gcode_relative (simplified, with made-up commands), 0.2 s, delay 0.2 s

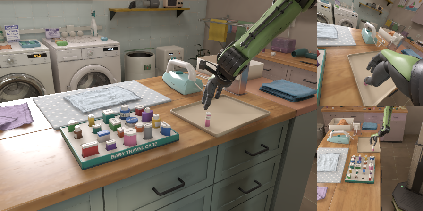R 169 -512 96, 22 -9 -97, -24 -97 3, 23, tips 15 28 125, 24 66 126, 6 66 125, -10 40 66. Base. Camera 420 376 467, -8 -92 -39, -100 8 2

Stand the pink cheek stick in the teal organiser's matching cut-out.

G91 G1 X0.0 Y0.0 Z0.0 A0.0 B0.0 C0.0 S23.1
M100 (base) 1.3 0.0 0.1
